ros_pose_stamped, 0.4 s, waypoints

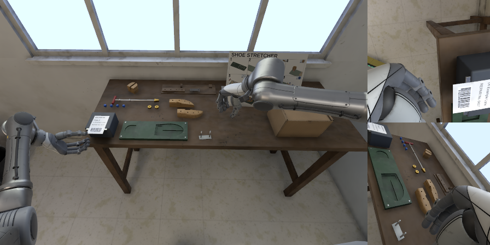R 610 -239 243, -7 -4 -100, 86 50 -9, 30, tips 15 28 134, 25 75 135, 6 74 135, -11 75 131. L 654 366 109, 35 -92 -19, 15 -14 98, 28, tips 15 -29 134, 25 -72 135, 7 -73 135, -12 -73 131. Base. Head -7 49. Camera 133 -9 754, 65 -8 -75, -12 -99 0
right_pose: {position: {x: 0.6097, y: -0.2392, z: 0.2432}, orientation: {x: -0.499, y: -0.866, z: 0.037, w: 0.021}}
right_gripper: {position: 0.0304}
right_thumb: {thumb_x: 0.0149, thumb_y: 0.0280, thumb_z: 0.1338}
right_index: {index_x: 0.0251, index_y: 0.0750, index_z: 0.1349}
right_middle: {middle_x: 0.0064, middle_y: 0.0742, middle_z: 0.1351}
right_ring: {ring_x: -0.0111, ring_y: 0.0745, ring_z: 0.1314}
left_pose: {position: {x: 0.6542, y: 0.3657, z: 0.1094}, orientation: {x: 0.751, y: 0.173, z: 0.089, w: 0.631}}
left_gripper: {position: 0.0279}
left_thumb: {thumb_x: 0.0149, thumb_y: -0.0286, thumb_z: 0.1342}
left_index: {index_x: 0.0248, index_y: -0.0722, index_z: 0.1354}
left_middle: {middle_x: 0.0066, middle_y: -0.0730, middle_z: 0.1352}
left_ring: {ring_x: -0.0118, ring_y: -0.0727, ring_z: 0.1310}
base: {forward: 0.0000, left: 0.0000, turn_left: 0.000}
head: {pan: -0.118, tilt: 0.850}

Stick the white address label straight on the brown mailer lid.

right_pose: {position: {x: 0.6106, y: -0.2391, z: 0.2426}, orientation: {x: -0.499, y: -0.866, z: 0.038, w: 0.021}}
right_gripper: {position: 0.0194}
right_thumb: {thumb_x: 0.0162, thumb_y: 0.0332, thumb_z: 0.1341}
right_index: {index_x: 0.0253, index_y: 0.0691, index_z: 0.1349}
right_middle: {middle_x: 0.0064, middle_y: 0.0665, middle_z: 0.1351}
right_ring: {ring_x: -0.0111, ring_y: 0.0665, ring_z: 0.1314}
left_pose: {position: {x: 0.6954, y: 0.3551, z: 0.0761}, orientation: {x: 0.751, y: 0.174, z: 0.089, w: 0.630}}
left_gripper: {position: 0.0280}
left_thumb: {thumb_x: 0.0151, thumb_y: -0.0278, thumb_z: 0.1335}
left_index: {index_x: 0.0247, index_y: -0.0723, index_z: 0.1349}
left_ring: {ring_x: -0.0117, ring_y: -0.0720, ring_z: 0.1309}
